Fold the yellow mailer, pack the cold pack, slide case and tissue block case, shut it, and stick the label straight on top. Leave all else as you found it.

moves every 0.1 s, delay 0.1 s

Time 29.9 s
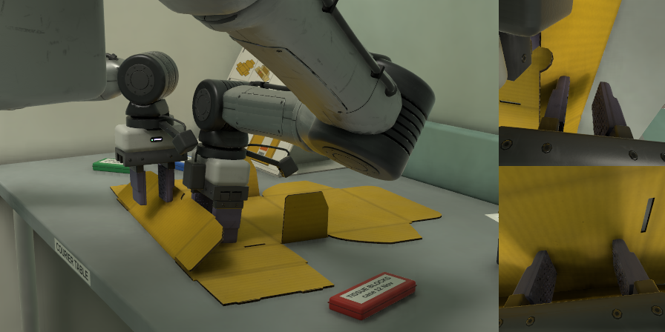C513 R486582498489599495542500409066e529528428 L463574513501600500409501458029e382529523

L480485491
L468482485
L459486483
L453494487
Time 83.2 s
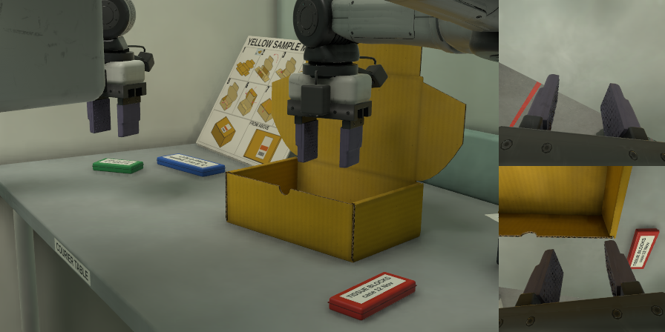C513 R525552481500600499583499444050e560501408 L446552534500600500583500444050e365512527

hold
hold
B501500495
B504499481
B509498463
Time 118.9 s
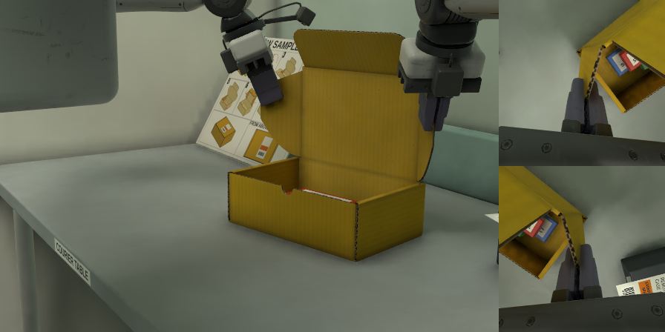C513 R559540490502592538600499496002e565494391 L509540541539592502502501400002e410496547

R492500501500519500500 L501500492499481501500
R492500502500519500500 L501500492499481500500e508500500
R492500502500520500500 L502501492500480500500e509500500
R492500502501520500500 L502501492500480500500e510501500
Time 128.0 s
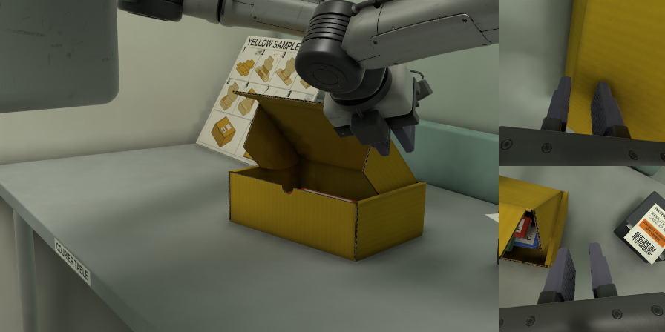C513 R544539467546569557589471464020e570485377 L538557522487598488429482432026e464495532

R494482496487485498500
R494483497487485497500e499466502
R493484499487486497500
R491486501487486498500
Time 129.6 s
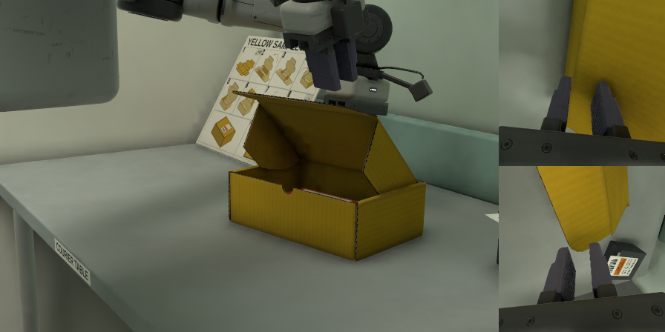C513 R524525479521595522571470563020e555455406 L538557522487598488429482432026e463495532

R469507531498498500500
R474507525
R485505514
R494502505
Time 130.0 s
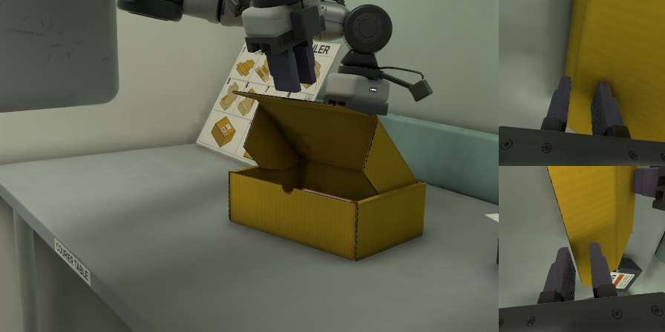C513 R513528491521596520569471567020e547458418 L538557522487598488429482432026e464495532

hold
hold
R500508499500500501500
R499516499 L500501500
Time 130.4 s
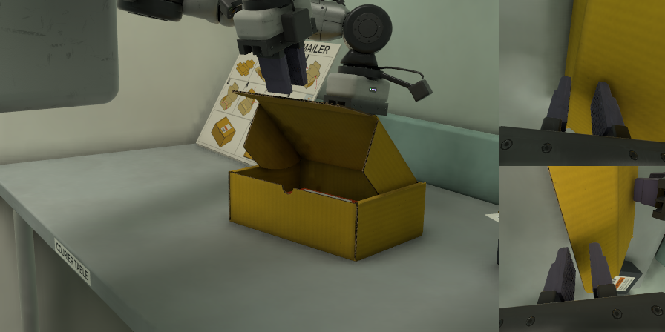C513 R512529491520596520569472566020e547459419 L538557523487598488429482432026e464495532

R499518499502500498500
R500516500505500494500
R501516501509500491500
R502517502512500488500e492499508
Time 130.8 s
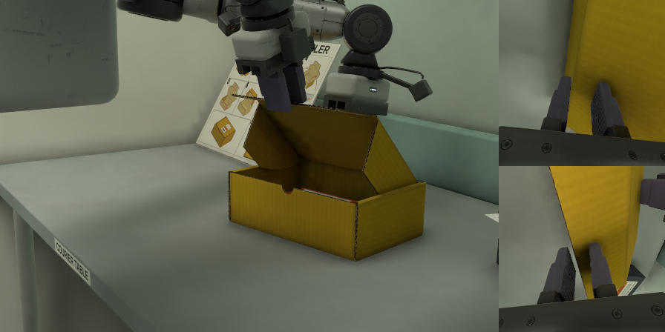C513 R512536491526594525567465565020e547462420 L538557523487598488429482432026e464495532

R502516502513500487500 L499502499
R502515503513500486500
R504515503513500487500
R505516504511500488500
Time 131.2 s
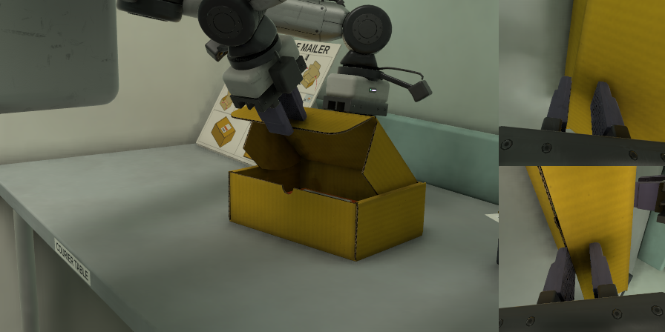C513 R513542492543580541558441556020e543463425 L538557522487598488429482432026e463495532

R506516506507500493500
R507515507502500498500
R508512508495500505500
R508508507489500511500 L499502499
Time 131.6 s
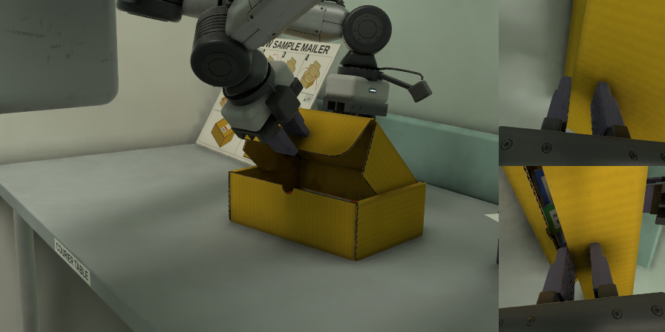C513 R515548494549573547553432551020e542468426 L537557522487598488429482432026e463495532

R507507507488500512500 L499503499
R506508505491500510500 L498504498
R501515500494501506500e500507501 L497507497
R497521496 L497509497
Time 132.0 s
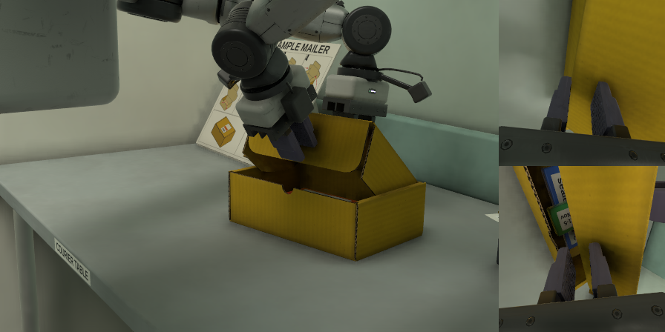C513 R517553496536586535562449560020e544470425 L537558522487598488429482432026e463495532

R494524493 L497510497
R493521493 L497509497
R496512495500500500500 L498510498
R498505497 L498511498
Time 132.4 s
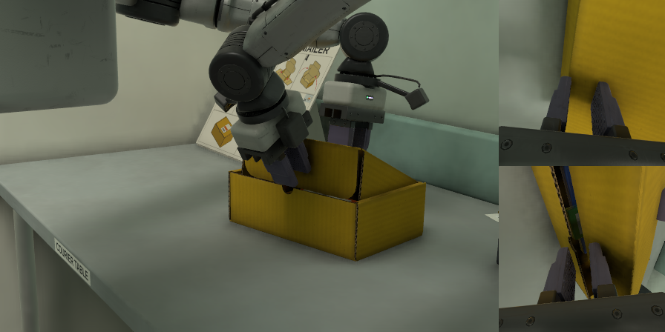C513 R514561493536587535563450560019e543476426 L536560521487598487429482432026e463497532

R499500498 L498512498
R499499498 L498514498
hold
hold
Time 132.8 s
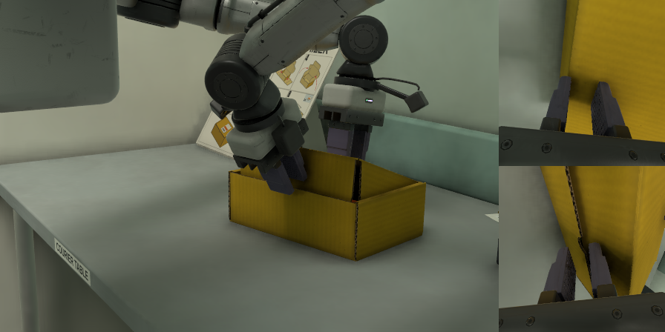C513 R513562492536587535563450560019e543476426 L536561521487598487429481432027e463497532

R501498500
hold
hold
R497495495500500500507 L498512499
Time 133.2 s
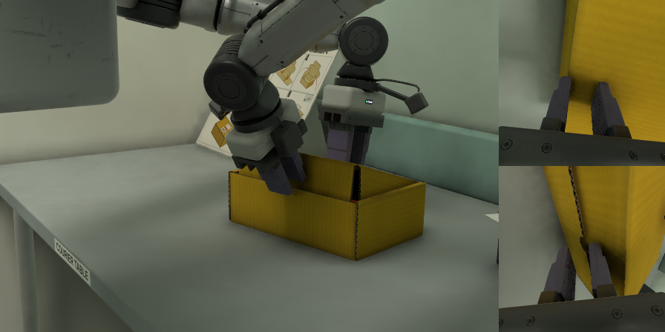C513 R513562492536587534563450560019e543476426 L536561521487598487429481432027e463497532

R493492489 L498514499
R493488480 L499511499
R498486475501501499500 L498511499
R511489473503503495500e508486490
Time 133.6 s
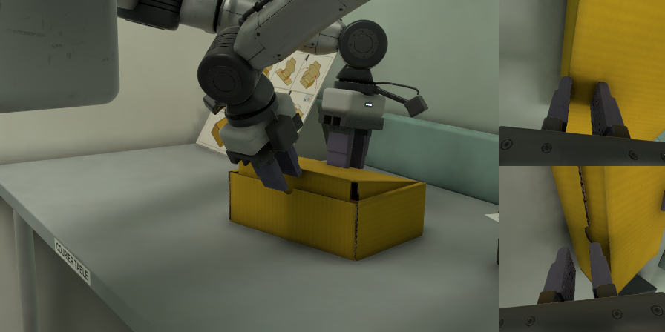C513 R511557485536586535563449559026e545472424 L536563521487598487429482432025e462498532

R523494475505506490500 L498510498501500499500
R531499477506509487500 L498503495504500496500
R535502478507510486500 L498493491507500493500
R536503478507510485500 L493484483508500492500
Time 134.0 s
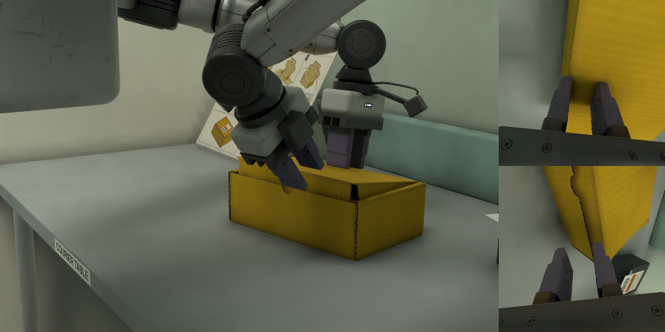C513 R521555476552577537559436549026e549470420 L536562520491599491429487431026e460497534

R537502479507510485500e510510490 L487478479507500492500e483483513
R537501480508510485500e513517486 L476484473504500495500e480486513
R536502479508510485500e517522481 L469492468
R536502478507510485500e516524481 L469502470500500500500
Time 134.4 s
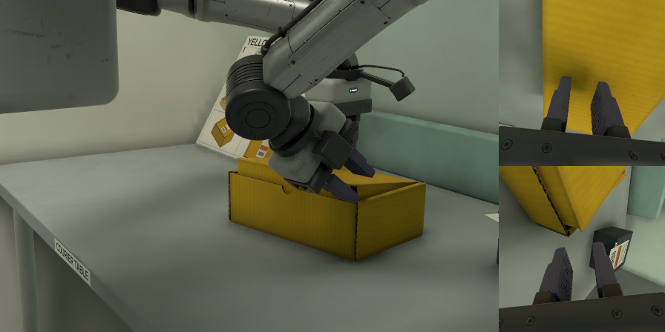C513 R537556467572559536550420533026e554477413 L528555510500600500428500431026e452492539

R536503478507510485500 L477509477
R536503480508510485500 L486517487
R536503483508510485500 L494518494
R535508487507510486500 L497516498
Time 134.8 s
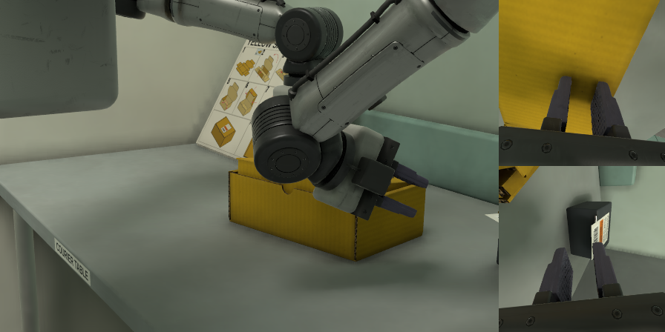C513 R552557458588538529534408517026e558484408 L519560502500600500428500431026e449495540

R532511491507510486500 L499510498
R527513496507508487500e501530492 L499507499
R521512499505506490500e501530490
R512508499503504494500e500518494 L499491501
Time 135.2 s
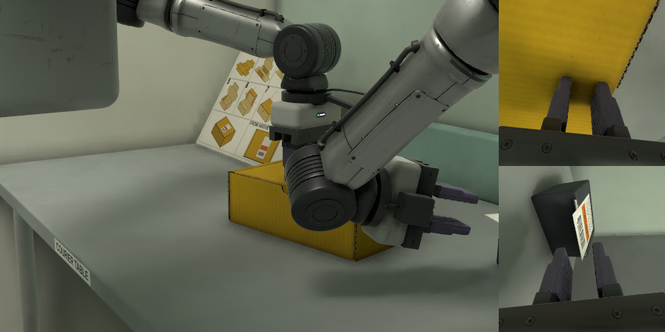C513 R565562455597517520517401504026e558495405 L519563501500600500428500431026e450496539

Re500508497 L499479504
R500501501500500500500 L499474519
L499479533
R500500500 L497484542
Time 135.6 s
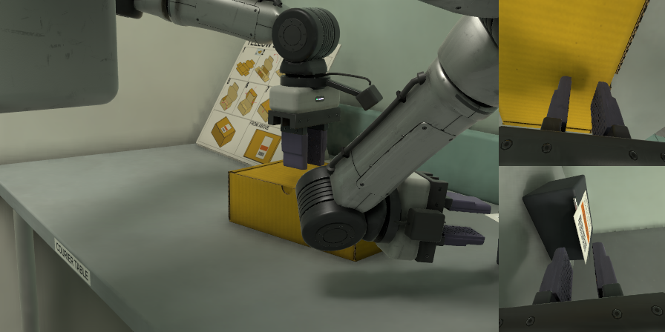C513 R567563455597514518513401502026e558497404 L519555506500600500428500431026e446491542

L497489543
L497492538
L498494529
L499497516
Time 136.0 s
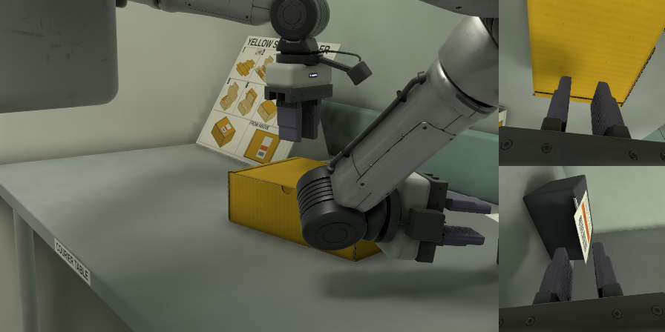C513 R567563455597514518514401502026e558497404 L518551523500600499428500431026e440489544

hold
hold
hold
R512502504e504505491 L500500500
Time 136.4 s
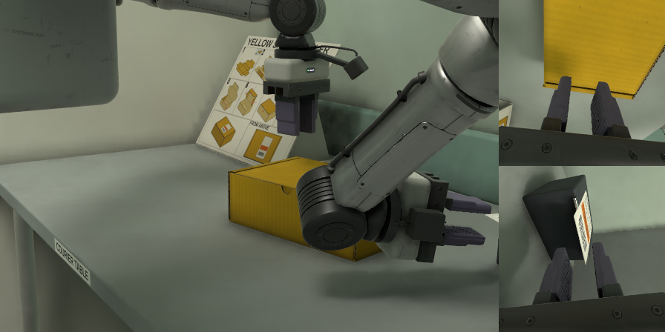C513 R567563454597514518514401502026e558497404 L518550526500600500428500431026e439489544

R523503507e507512482
R525502506e507512481
R519501504e505509485
R509501502500499500500e503505491
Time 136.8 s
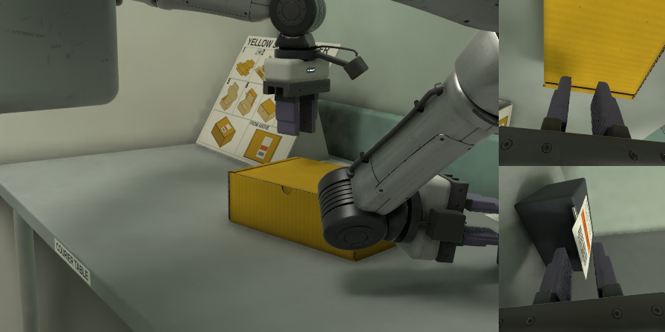C513 R576564457597514517514401502026e561501397 L518550526500600500428500431026e439489544

hold
R500500500
hold
R501500500500500500474
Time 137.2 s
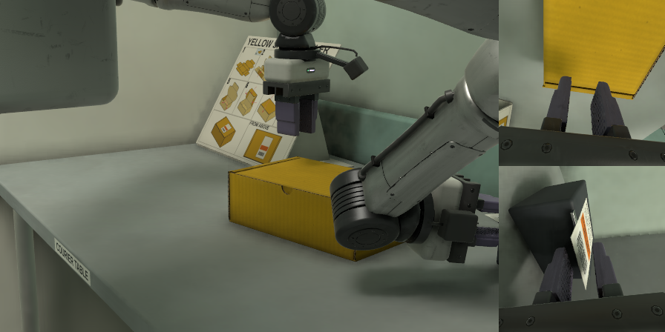C513 R577564457597514518514401503026e561502396 L517550526500600500428500431026e439489544

R500500500
hold
hold
hold
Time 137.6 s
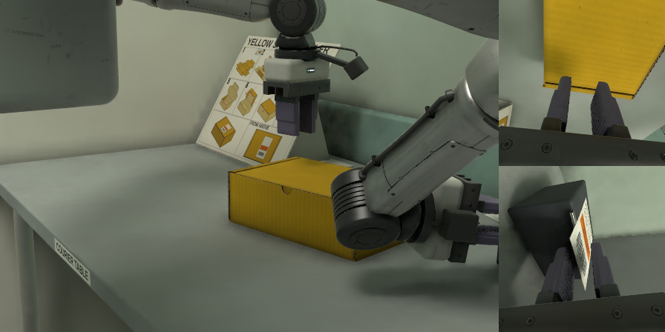C513 R577564457597514518514401503014e561502396 L517550526500600500428500431026e439489544

hold
hold
hold
R499501500
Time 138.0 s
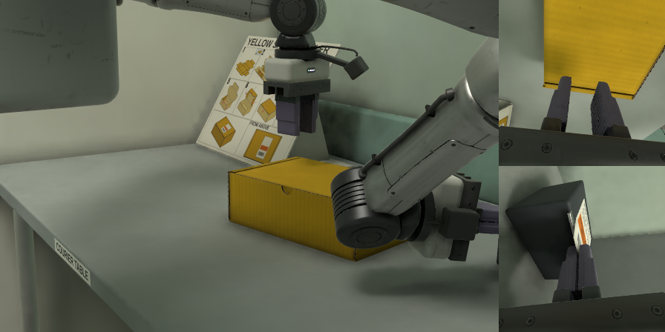C513 R577563457597513518513401502000e561502396 L518550526500600500428500431026e439489544

R498496500e502502494
R496488499e505501488
R492478498
R489470499
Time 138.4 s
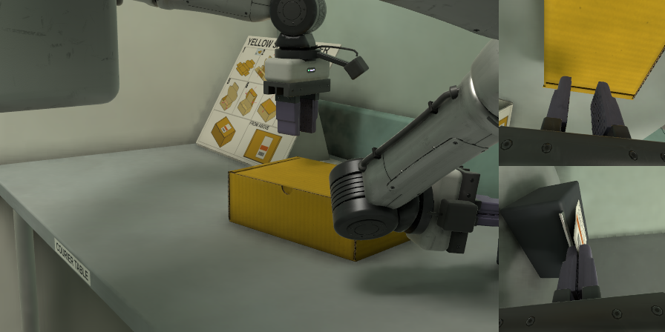C513 R575558457597514518514401503000e563501393 L517550526500600500428500431026e439489544

R483465504500498500500
R476467510500496500500
R466479522500491500500e494487519
R459493533500487501500e487495529
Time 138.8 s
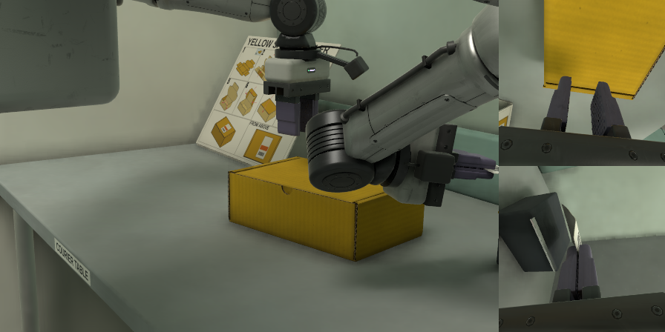C513 R565546461596514525514401504000e563494396 L518550526500600500428500431026e439489544

R455500539500485501500e484500531
R456501539500485500500e482502531
R456501538499484500500e481501530
R455502538499484501500e480503528
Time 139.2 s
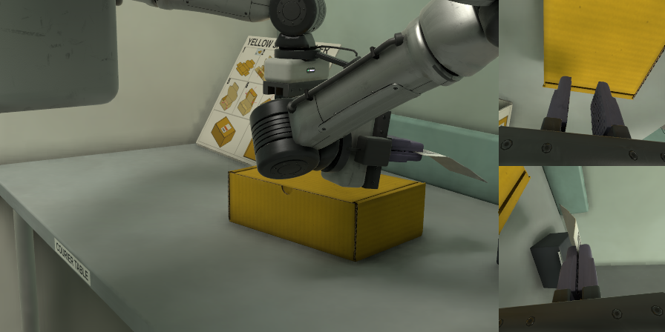C513 R546546478588515546513401507000e555494410 L518550526500600500428500431026e439489544

R455501539500484501500e479503527
R456501538500485501500e479501526
R460501533499486501500e480500523 Le501497500
R468501527499489501500e483500518
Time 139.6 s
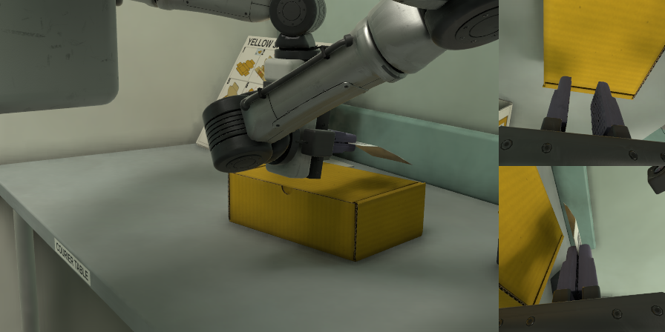C513 R528546494575517563513401511000e547495421 L517550526500600500428500431026e439489544

R482501515500493501500
R494500505
hold
hold
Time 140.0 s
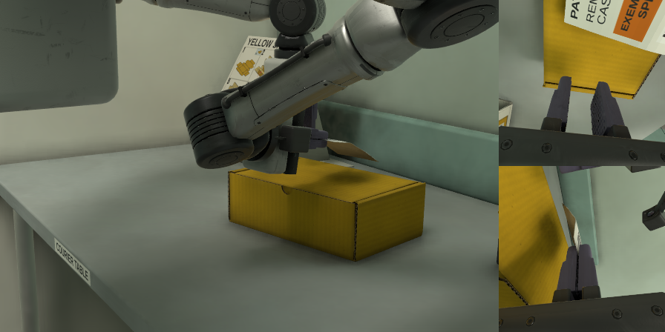C513 R523546498571517568513402512000e544495423 L518550526500600500428500431026e439488544

R500510500 L510502493
R500520501 L520504485500500501500
R501524500 L529506477499500501500
R501521500 L533508474499501501500
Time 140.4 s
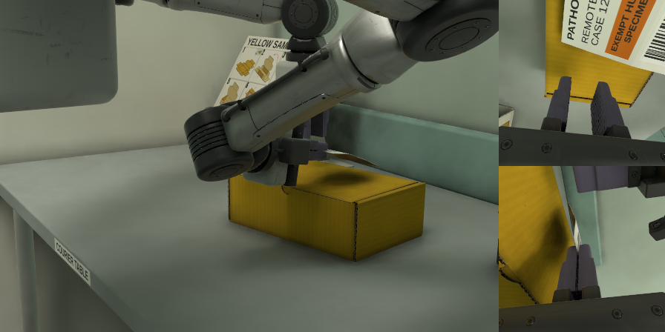C513 R523553498571517568513402512000e543500423 L525552520499600499428499431026e448490541

R499518500e497520496 L533512475499501501500
R499515500e499519494 L529517478
R500509499e499513496 L518522486
Re500503499 L507523494
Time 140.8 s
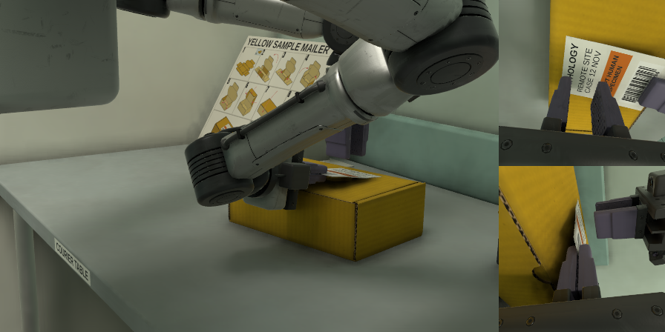C513 R523559498571517568513402512000e542507422 L536559511498600498427497431026e461495534

L501517500
L499510502
L500505501
L499504501500500500500
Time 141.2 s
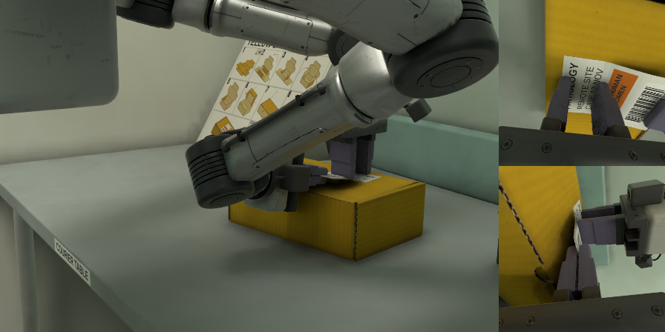C513 R523559498571518568513402512000e542507422 L537563511498600498427497431027e461497533

hold
hold
hold
R500497500500500500514
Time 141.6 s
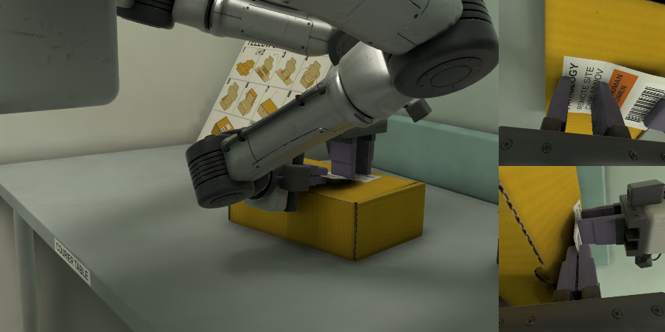C513 R523559498571518568513402512000e542507422 L537563511498600498427497431026e461497533

R500496500
R499496500
R498498498
R493500493
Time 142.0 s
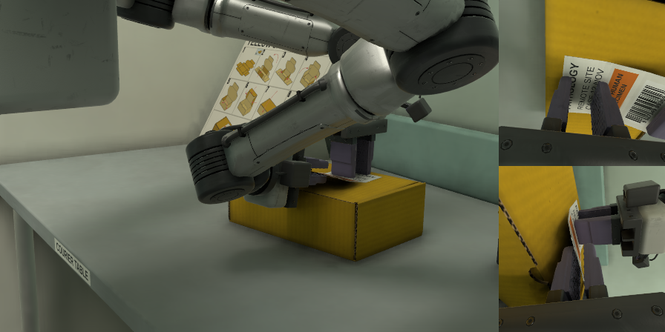C513 R523558498571518568513402512014e542506422 L537563511498600498427497431026e461497533

R487500486
R480497481
R480493477 L499502500
R490487471e508494494 L499496500
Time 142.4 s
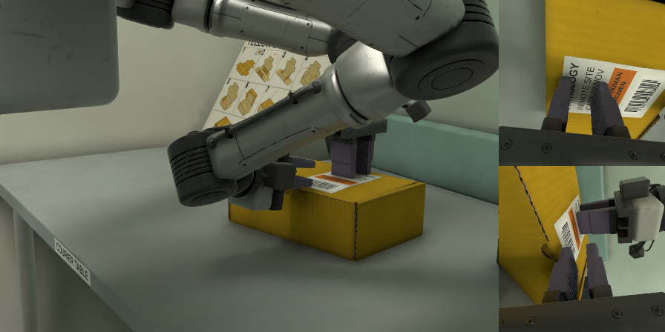C513 R516556491571518568513402512014e542507421 L537563511498600498427498431026e461497533

R504482465e518485487 L498491499
R517480463e525484478 L494492493
R523481464e530495465 L489499488e493496504
R522484469e528506458 L490506490
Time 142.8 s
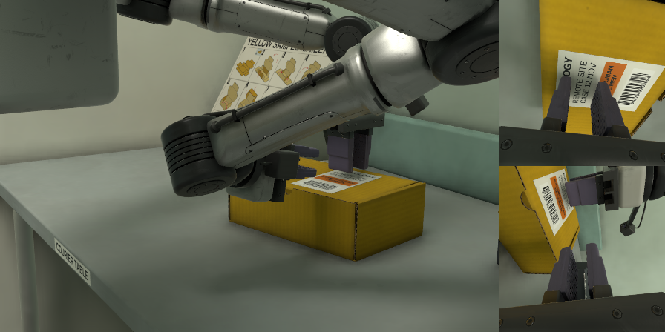C513 R521549476571518568513402512014e552503411 L534561509498600498427497431026e459495534

R517488476e521512461 L495509496
R510493487e511508477 L499508500
L500505501
L500497501
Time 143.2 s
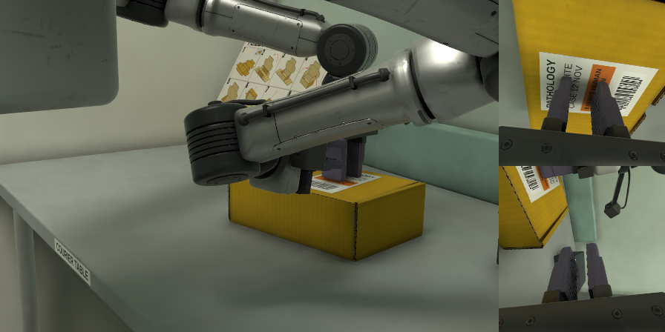C513 R525545469571518568513402512014e558505401 L533563508498600498427497431026e459496534

L498491499
L490492490
L482499482
L485506486
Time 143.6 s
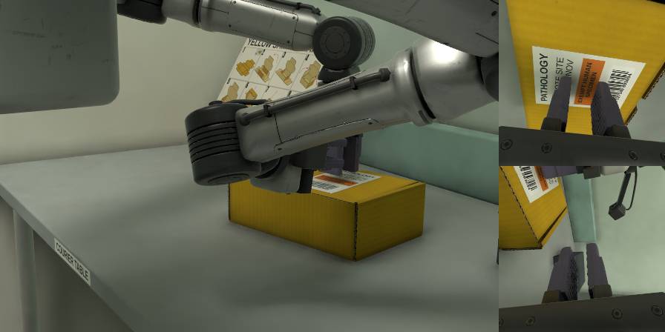C513 R525545469571518568513402512014e558506401 L529561504498600498427497431026e457496536

L494509495
L500508500
L501505500
L501497500
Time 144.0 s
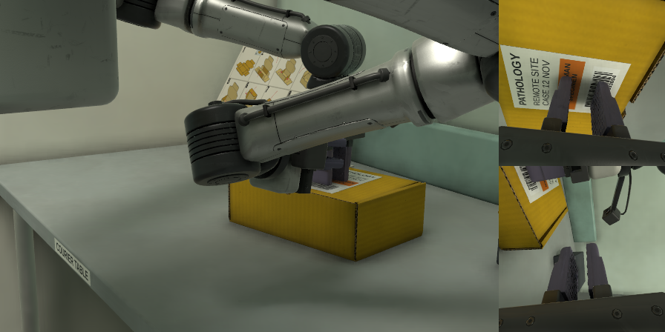C513 R525545469571518568513402512014e558506401 L527563503498600498427497431026e456497536

L499491499
L494492494
L489498489
L491506491e498500501
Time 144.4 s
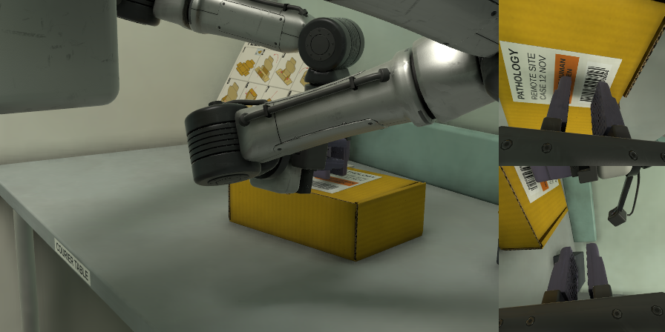C513 R525545469571518568513402512014e558506401 L524561500498600498427497431026e455496537

L496509496
L500508500
L500506501
L500505500
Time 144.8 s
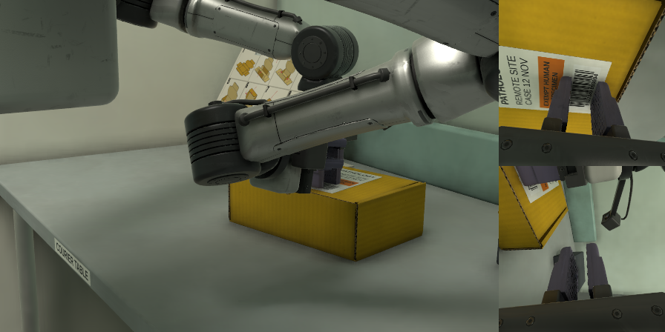C513 R525545469571518568513402512014e558505401 L524564499498600498427498431025e455497537

hold
hold
R504490496500500500540 L499489501500500501540
R507480492500500500540 L497473503499500501540
R509475491500500500540 L490459508499500500540
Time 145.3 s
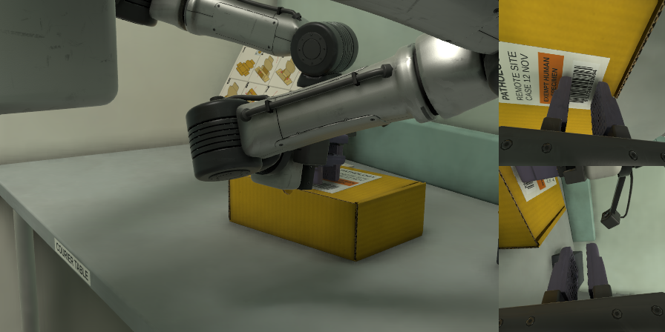C513 R527541467571518568513402512014e560503399 L524558500498600498427497431026e454494538

R508479493500500500540 L480457515500500500540
R504487496501500500540 L470463521500500500540e467476516
R501496499500500500540 L464469524500500500540
R499500500500500500540 L461472525500500500540
